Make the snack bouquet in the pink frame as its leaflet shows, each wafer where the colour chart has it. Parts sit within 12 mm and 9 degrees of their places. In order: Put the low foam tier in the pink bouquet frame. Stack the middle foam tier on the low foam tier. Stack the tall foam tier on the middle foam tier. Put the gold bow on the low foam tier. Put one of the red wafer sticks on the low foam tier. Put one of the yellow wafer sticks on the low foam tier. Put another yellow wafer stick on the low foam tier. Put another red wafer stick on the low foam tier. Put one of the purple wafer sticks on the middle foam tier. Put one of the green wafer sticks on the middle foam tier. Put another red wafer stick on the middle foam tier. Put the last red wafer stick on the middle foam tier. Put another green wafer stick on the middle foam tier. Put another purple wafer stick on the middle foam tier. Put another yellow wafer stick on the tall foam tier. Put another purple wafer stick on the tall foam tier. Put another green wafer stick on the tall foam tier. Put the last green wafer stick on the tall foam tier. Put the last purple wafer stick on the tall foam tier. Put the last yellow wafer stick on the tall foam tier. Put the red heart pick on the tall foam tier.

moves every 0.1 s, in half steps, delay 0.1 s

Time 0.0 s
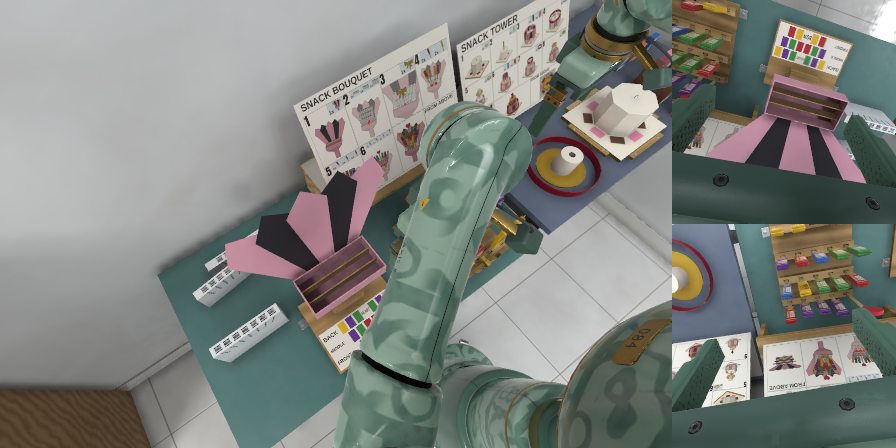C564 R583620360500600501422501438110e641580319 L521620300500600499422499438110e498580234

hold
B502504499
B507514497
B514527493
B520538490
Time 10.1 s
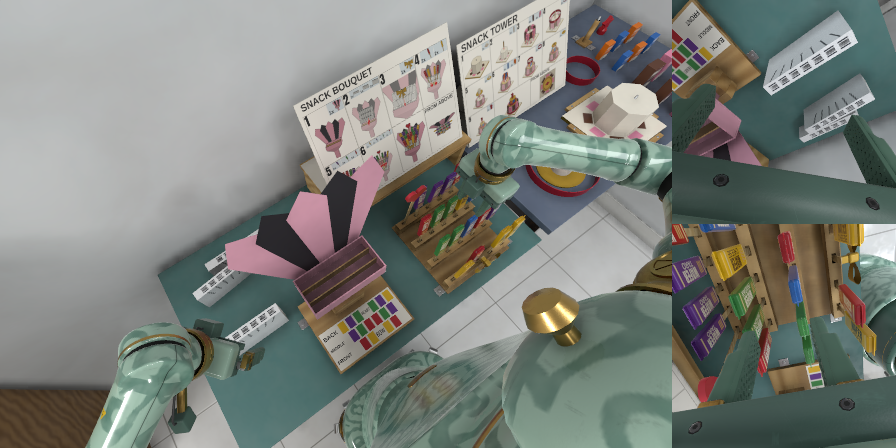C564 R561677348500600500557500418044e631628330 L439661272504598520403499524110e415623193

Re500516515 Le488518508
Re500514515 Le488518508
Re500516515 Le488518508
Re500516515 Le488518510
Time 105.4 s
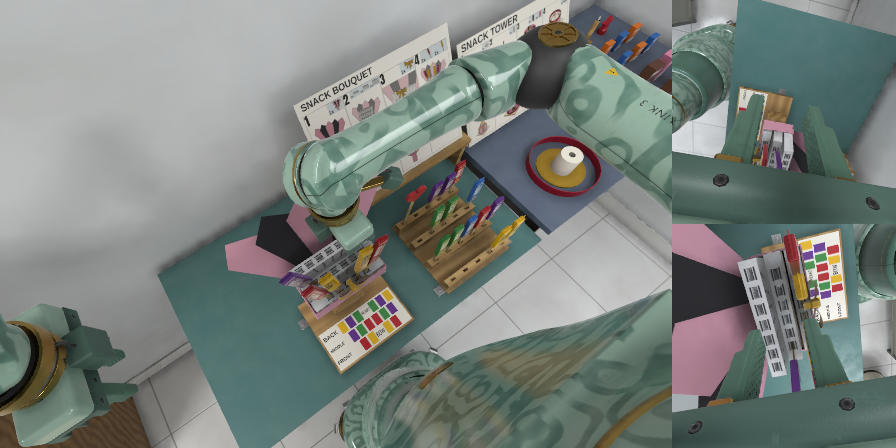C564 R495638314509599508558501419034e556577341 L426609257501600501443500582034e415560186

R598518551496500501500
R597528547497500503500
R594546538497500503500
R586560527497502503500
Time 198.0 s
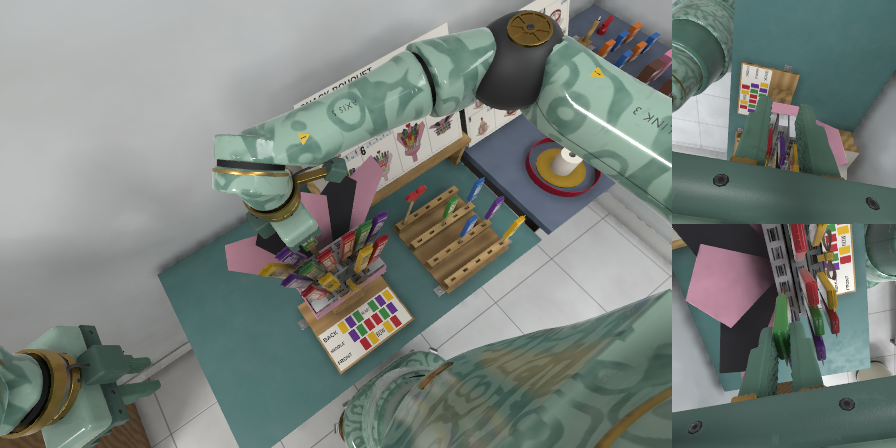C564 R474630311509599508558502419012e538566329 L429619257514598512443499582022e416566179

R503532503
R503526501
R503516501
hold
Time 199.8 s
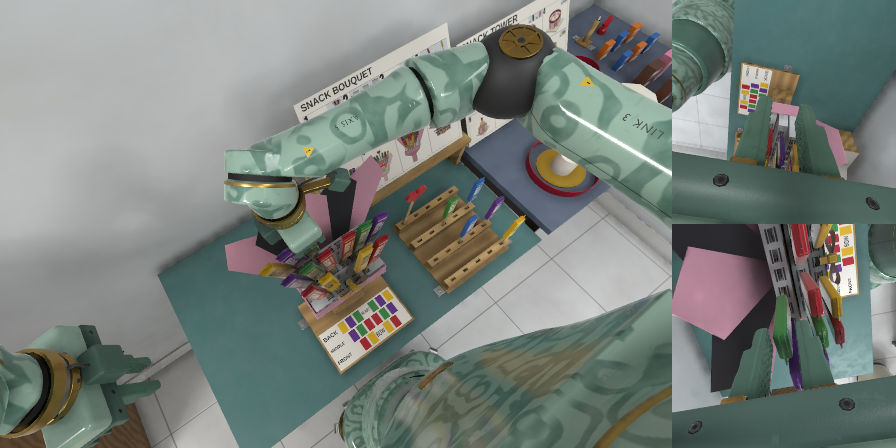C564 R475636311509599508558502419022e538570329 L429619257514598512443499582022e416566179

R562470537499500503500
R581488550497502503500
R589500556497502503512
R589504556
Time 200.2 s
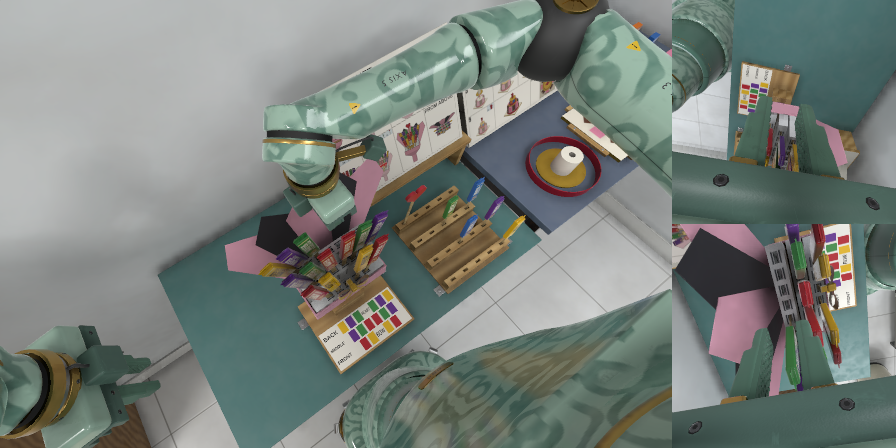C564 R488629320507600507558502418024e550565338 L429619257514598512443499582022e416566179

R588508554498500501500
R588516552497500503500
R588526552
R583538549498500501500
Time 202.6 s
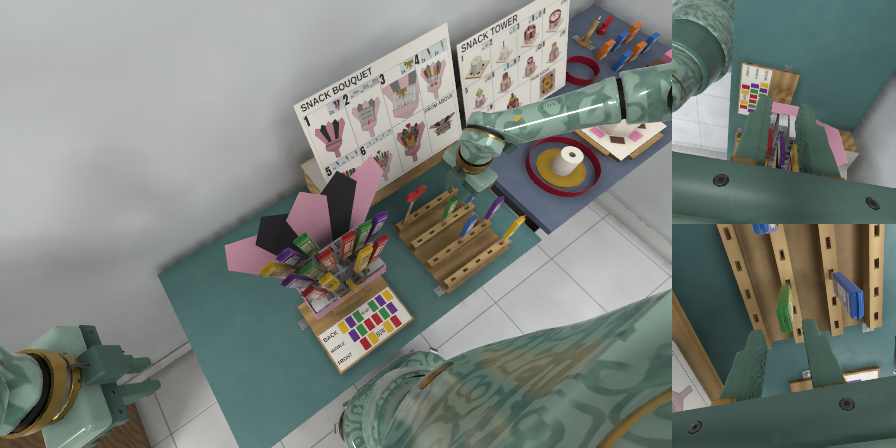C564 R556687360499600501558501418030e613590342 L429619257514598512443499582022e416566179

R501534497501500502497
R503536497
R505530494500500500497
R506522492
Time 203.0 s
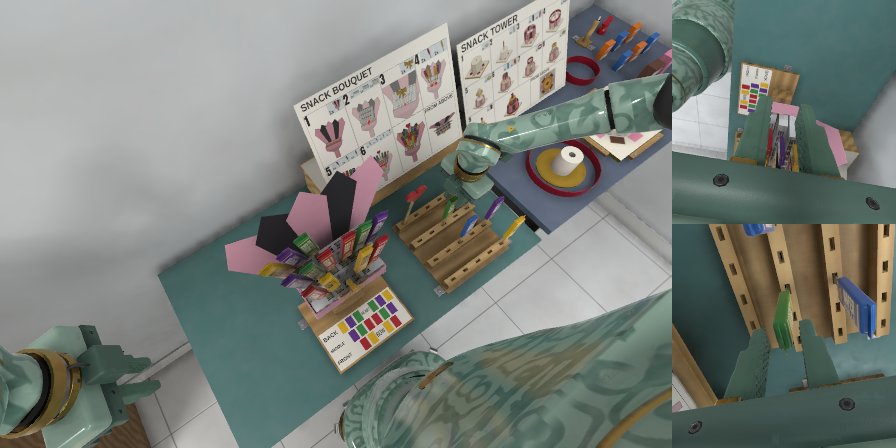C564 R556694360499600501557501418024e611594341 L429619257514598512443499582022e416566179

R505512494500500500497
hold
R500498500500500500497
hold
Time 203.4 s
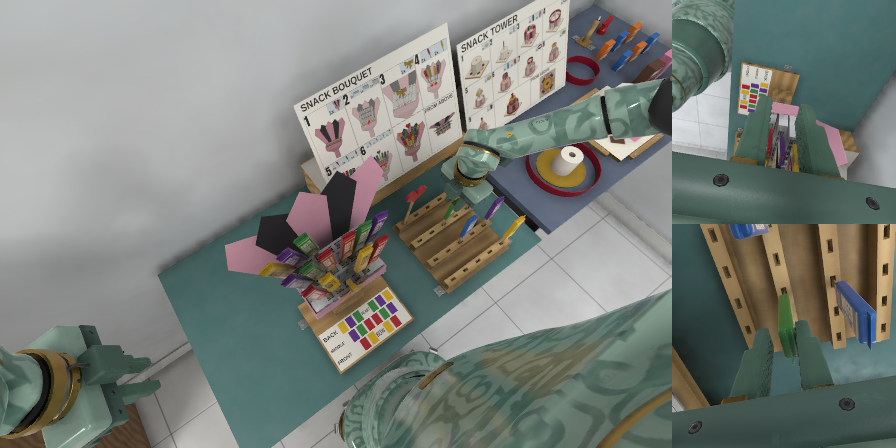C564 R557696359499600501558501418021e611596341 L429619257514598512443499582022e416566179

R500500500500500500497
hold
R502500499500500500497
hold
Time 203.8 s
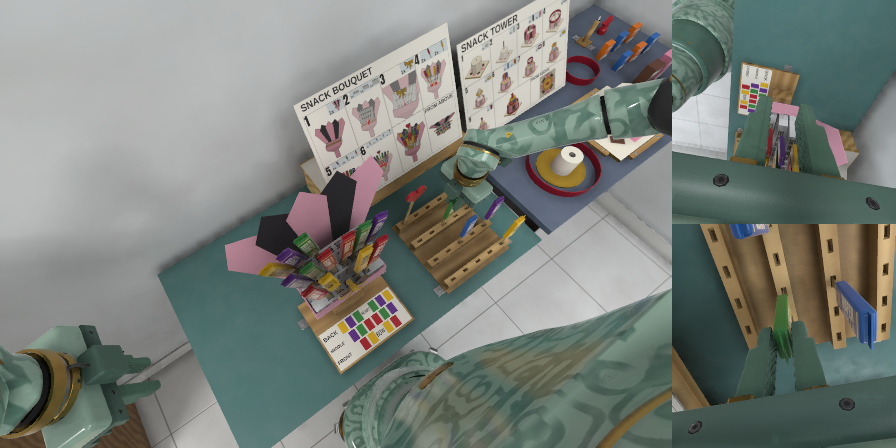C564 R557696359499600501558501418015e611596341 L429619257514598512443499582022e416566179

R500498500500500500497
hold
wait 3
R500474500
R499448498
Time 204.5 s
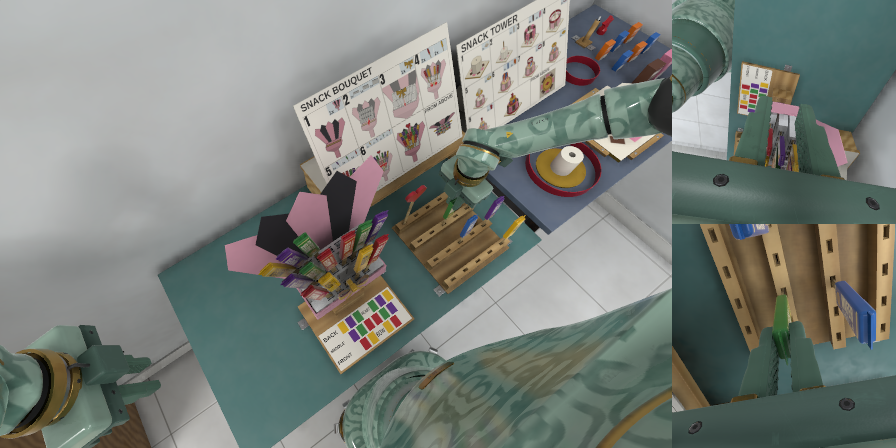C564 R557696359499600501558501418011e611595341 L429619257514598512443499582022e416566179

R489428493501498502500
R475416487
R457416478499500503500e497462511
R443420472497500503500
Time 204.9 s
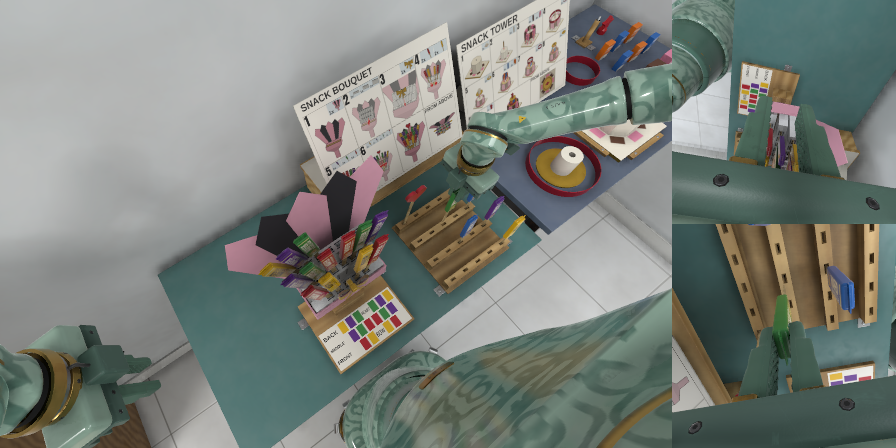C564 R554682358498600501558502419011e615588342 L429618257514598512443499582022e416566179

R438422471497500503500
R438424471497500503500
R438424469495500504500
R438424469495498504500
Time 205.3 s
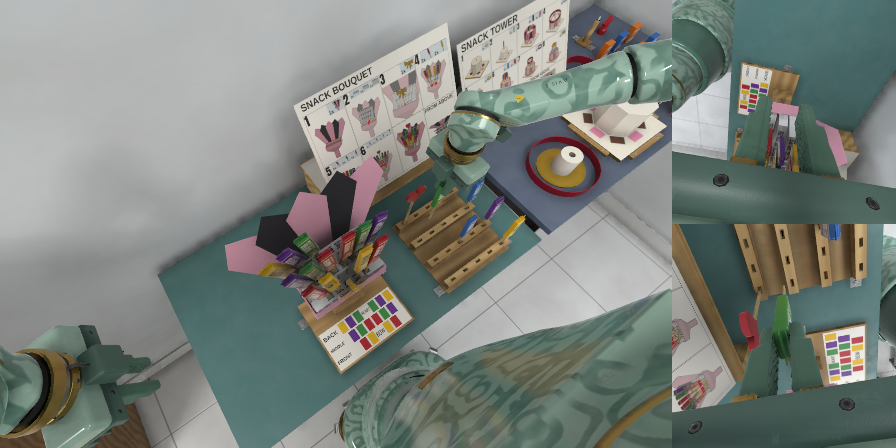C564 R543666352496600500558502419011e611582345 L429619257514598512443499582022e416566179

R438424471497498505500
R438424471
R438422471497500503500e453466511
R440424469497500503500e452464509
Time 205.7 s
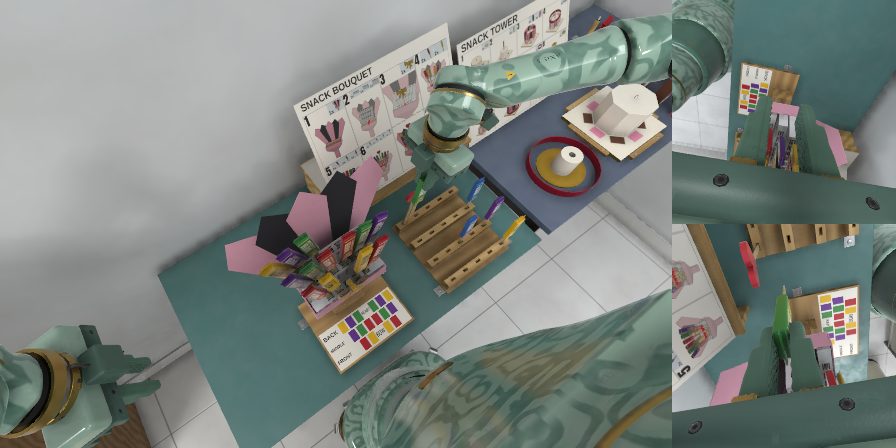C564 R528647345493600498559502419011e603576347 L429619257514598512443499582022e416566179

R438424469497500505500
R436426470497500505500
R432438465497500503500
R425452456
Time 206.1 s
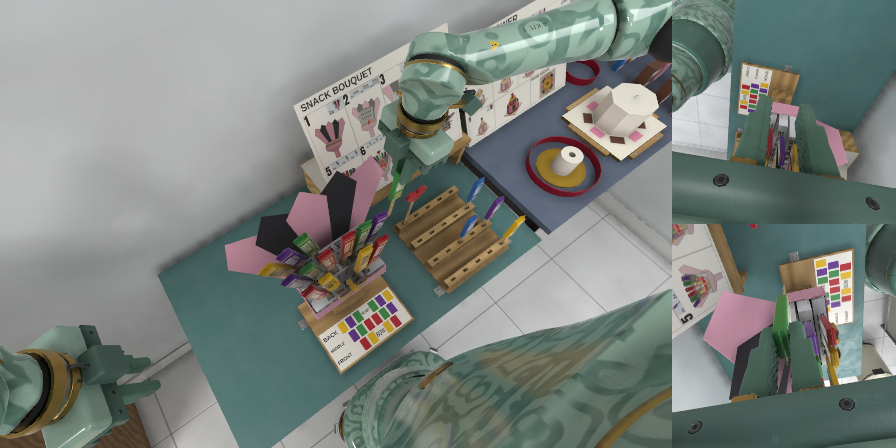C564 R514631338490599496558502419011e592569349 L429619257514598512443499582022e416566179

R421474449499500503500
R425492448
R440504456
R454506468
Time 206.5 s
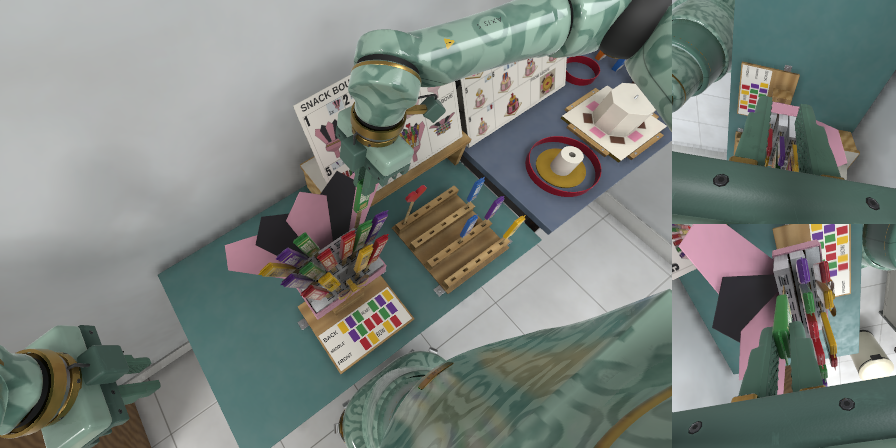C564 R500624329489599494558502419011e575567347 L429619257514598512443499582022e416566179

R476504483
hold
hold
hold
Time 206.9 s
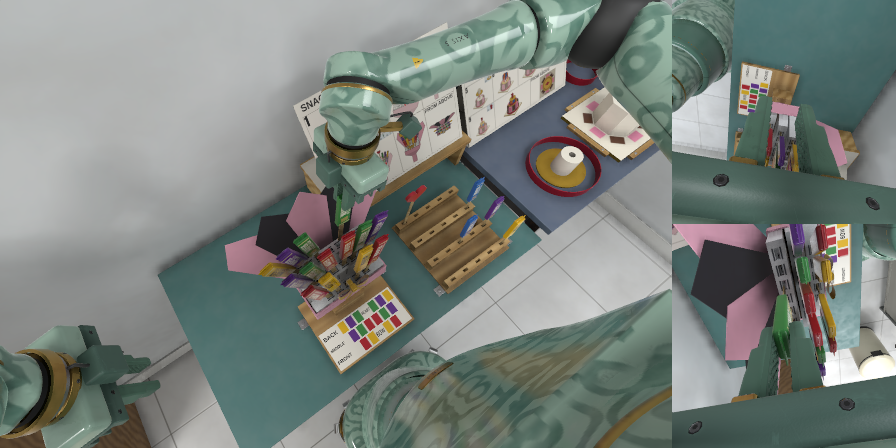C564 R491625323489599494558502419011e568568345 L429619257514598512443499582022e416566179

hold
hold
R497508497
R496516495502498499500
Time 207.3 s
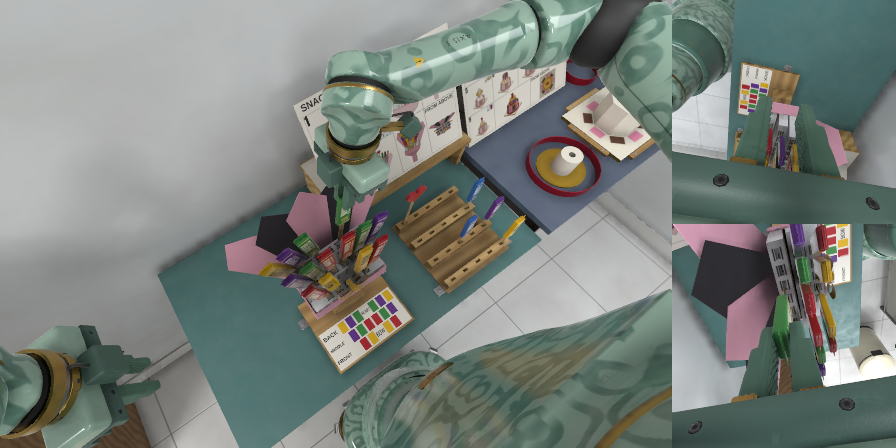C564 R491626323488599494558502419011e568568346 L429619257514598512443499582022e416566179

R497520497
R497524499
R499532498
R499536496
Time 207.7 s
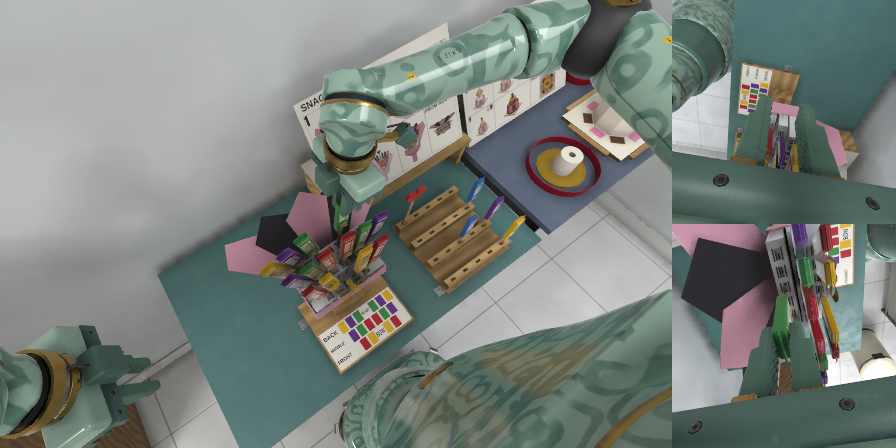C564 R491630323489599495559503419011e567570345 L429619257514598512443499582022e416566179

R497532497
R497526497
R497514499
hold
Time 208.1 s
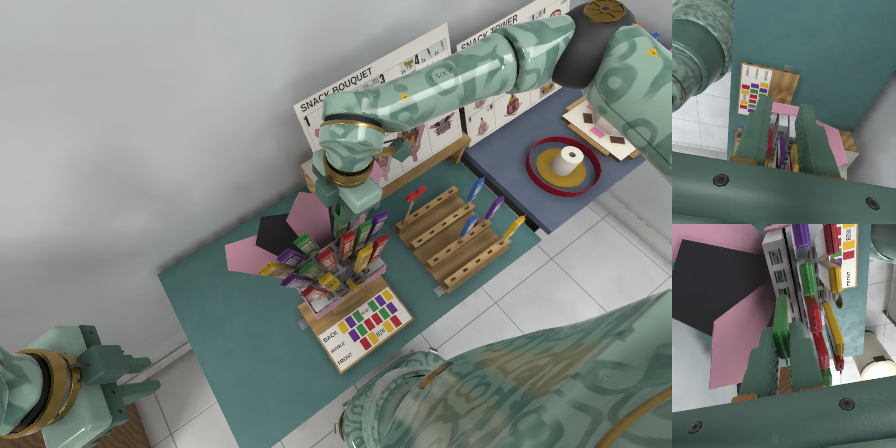C564 R490637322489599495559503419011e565575345 L429619257514598512443499582022e416566179

hold
R502500499
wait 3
R500498500500500500511
hold
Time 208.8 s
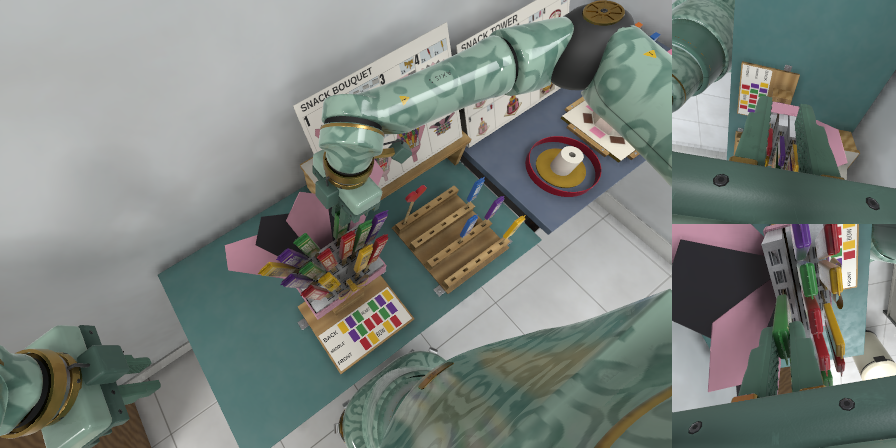C564 R490638322489599495559503419011e565575345 L429619257514598512443499582022e416566179

hold
R502500499
hold
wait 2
R504470501
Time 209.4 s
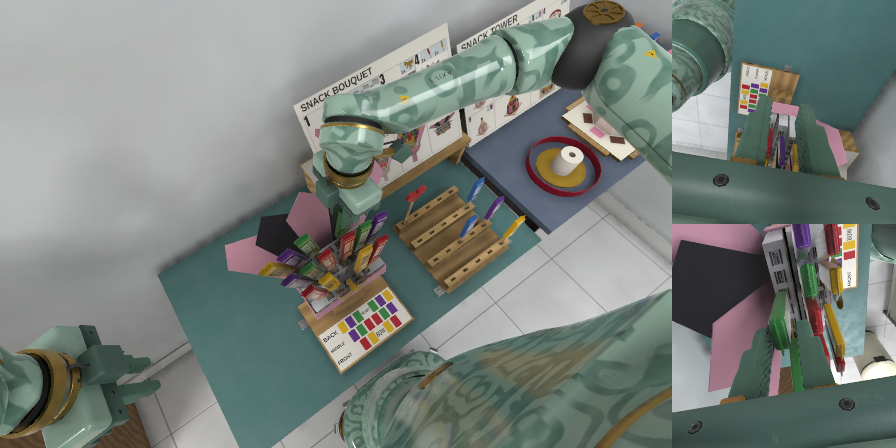C564 R490638322489599495559503419022e565575345 L429619257514598512443499582022e416566179

R514446506
R545470515499500498500
R575510526501500496500
R590538532
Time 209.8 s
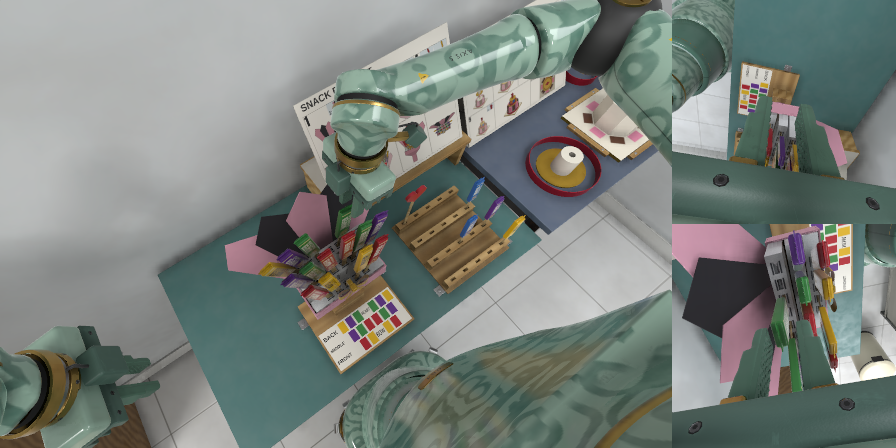C564 R497632324490599495559502419022e570571346 L429619257514598512443499582022e416566179

R590550532501502497512e583514510
R592554532503502495500
R590552532
R589554530501500497500
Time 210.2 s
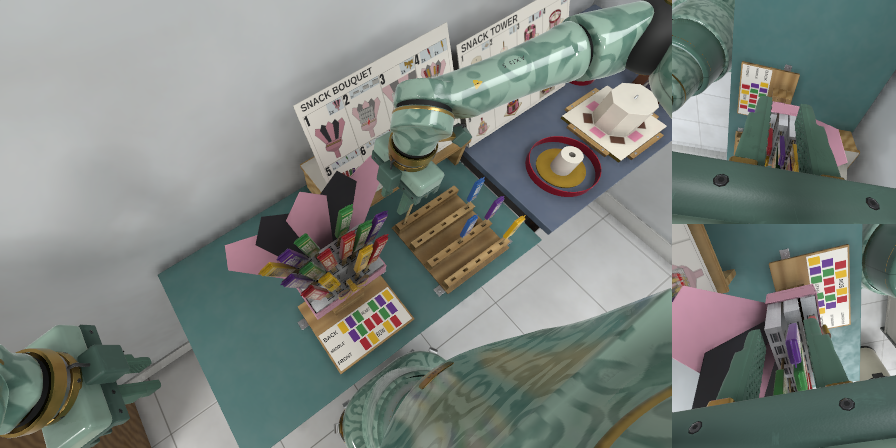C564 R516643332492600497558502419034e588574348 L429619257514598512443499582022e416566179

R592554532501500496500
R592554532503500495500
R590554532
R589552530501502497500
